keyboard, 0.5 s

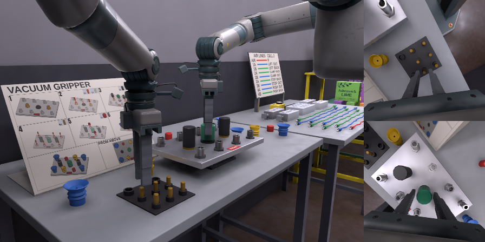R 85 234 960, 0 100 0, 3 0 100, 61. L -90 277 659, 0 100 0, 44 0 -90, 30. Base. Camera 340, 0 21 98, 100 0 0

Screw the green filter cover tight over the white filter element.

R> x25
